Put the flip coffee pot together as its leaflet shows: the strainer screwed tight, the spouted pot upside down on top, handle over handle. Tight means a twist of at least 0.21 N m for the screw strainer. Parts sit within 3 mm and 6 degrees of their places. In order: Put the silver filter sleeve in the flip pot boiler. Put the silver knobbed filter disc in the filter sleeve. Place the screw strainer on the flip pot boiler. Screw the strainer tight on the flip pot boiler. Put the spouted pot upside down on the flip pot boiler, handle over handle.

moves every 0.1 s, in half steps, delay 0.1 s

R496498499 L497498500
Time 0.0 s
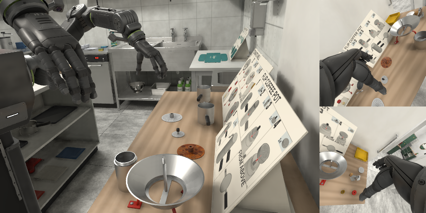C523 R463529340500600500580500440081t513490603i518589604m503589605r489590602l476588586e376496321 L488552450500600500420500560081t513510603i518411604m503410605r489410602l476412586e416505516

hold
Li501500500r500509501l500502501
Lm501500500r500536496l502520506
Li502500500m502500500r502554473l505545497
Lr502545457l506552473
Lr502521461l504534460
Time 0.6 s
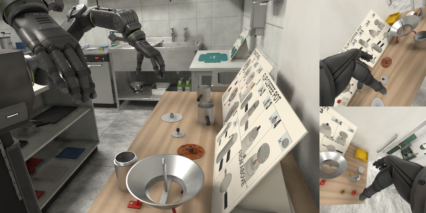C523 R463529340500600500580500440081t513490603i518589604m503589605r489590602l476588586e376496321 L488552450500600500420500560081t513510603i519411604m505410605r490457588l479445589e416505516

hold
Ll500500488
Lr500500498l501500498
L490508473500494500500r500500498l501500498
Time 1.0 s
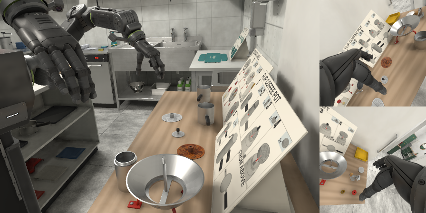C523 R463529340500600500580500440081t513490603i518589604m503589605r489590602l476588586e376496321 L489552450500600500420500560081t513511603i520411604m505410605r491467558l482468553e416505516

L479524433500484500500
L470538394500474500500r500500498
L464546373500470500500l500500499
L461550366500470500500
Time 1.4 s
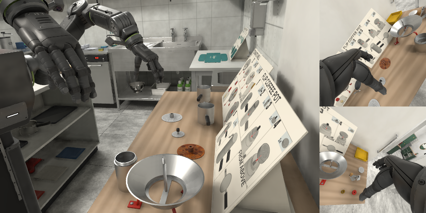C523 R463529340500600500580500440081t513490603i518589604m503589605r489590602l476588586e376496321 L485557437500600501413499550081t513511603i520411604m505410605r491467556l483468551e423496508

L460552365498470499500e601452391
L460552367497470498500e614476383
L460552367497468498500e620498375
L463550367496468499500e616510360
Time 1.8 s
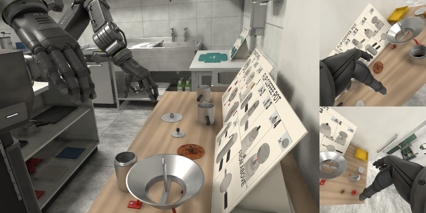C523 R463529340500600500580500440081t513490603i518589604m503589605r489590602l476588586e376496321 L480565417500600502407499536081t513511603i520411604m505410605r492467556l482468550e440489489

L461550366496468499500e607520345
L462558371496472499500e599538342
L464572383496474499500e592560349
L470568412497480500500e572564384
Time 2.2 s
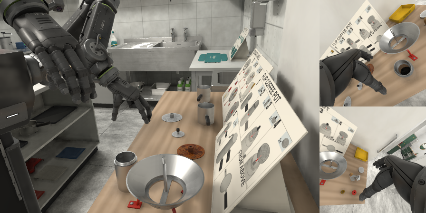C523 R463529340500600500580500440081t513490603i518589604m503589605r489590602l476588586e376496321 L474575394500600502402500517081t513511603i520411604m505410605r492467556l482468550e457493463

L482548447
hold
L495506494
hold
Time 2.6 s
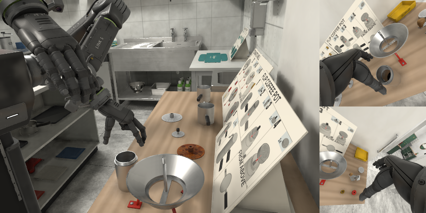C523 R463529340500600500580500440081t513490603i518589604m503589605r489590602l476588586e376496321 L472581387500600501401500512081t513511603i520411604m505410605r492467556l482468550e462499454

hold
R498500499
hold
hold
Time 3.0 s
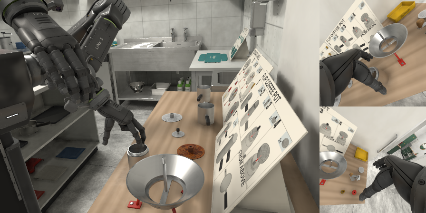C523 R463529340500600500580500440081t513490603i518589604m503589605r489590602l476588586e376496321 L472582387500600500401500512081t513511603i520411604m505410605r492467556l482468550e462499454

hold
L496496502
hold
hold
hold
